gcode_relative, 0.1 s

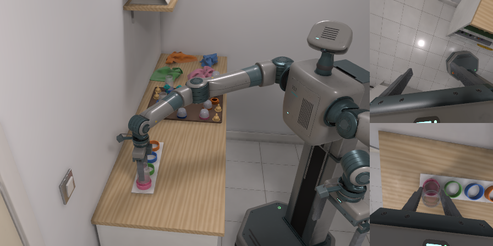R 808 -117 79, 0 0 -100, -45 -89 0, 58. L 406 548 291, 0 0 -100, 0 -100 0, 128. Base. Camera 1032 979 1111, -29 -77 -57, -94 35 1

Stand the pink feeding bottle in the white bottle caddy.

T1 G91 G1 X0.0 Y0.0 Z0.0 A0.0 B0.0 C0.0 S73.8
